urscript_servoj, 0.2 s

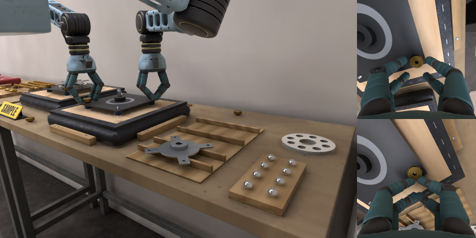R joints 58 38 -77 108 65 -92 102, 412 -120 83, -1 -1 -100, 82 -57 -1, 2, tips 16 -10 128, 19 9 128, -19 5 126, -19 -5 127. L joints 86 32 -112 129 -109 73 -98, 287 65 85, -1 0 -100, -95 31 0, 34, tips 19 25 131, 19 -25 131, -19 -22 130, -19 22 130. Torso joints 740. Base. Camera -181 -669 255, 76 58 -30, 60 -80 -3
servoj([1.0184, 0.6635, -1.3398, 1.8852, 1.1329, -1.6024, 1.7793]) # right
rq_move(250) # right
set_thumb([0.016, -0.010, 0.128]) # right
set_index([0.019, 0.009, 0.128]) # right
set_middle([-0.019, 0.005, 0.126]) # right
set_ring([-0.019, -0.005, 0.127]) # right
servoj([1.4945, 0.5608, -1.9594, 2.2545, -1.8983, 1.2773, -1.7060]) # left
rq_move(177) # left
set_thumb([0.019, 0.025, 0.131]) # left
set_index([0.019, -0.025, 0.131]) # left
set_middle([-0.019, -0.022, 0.130]) # left
set_ring([-0.019, 0.022, 0.130]) # left
set_torso([0.740])
set_base([0.000, 0.000, 0.0000])

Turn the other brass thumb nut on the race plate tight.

servoj([1.0241, 0.6406, -1.3386, 1.8693, 1.1328, -1.5985, 1.7770]) # right
rq_move(254) # right
set_thumb([0.018, 0.010, 0.117]) # right
set_index([0.019, -0.022, 0.106]) # right
set_middle([-0.019, -0.020, 0.108]) # right
set_ring([-0.019, 0.020, 0.108]) # right
servoj([1.4951, 0.5707, -1.9615, 2.2561, -1.8989, 1.2732, -1.7139]) # left
rq_move(178) # left
set_middle([-0.019, -0.024, 0.131]) # left
set_ring([-0.019, 0.024, 0.131]) # left
set_base([0.000, 0.000, -0.0002])
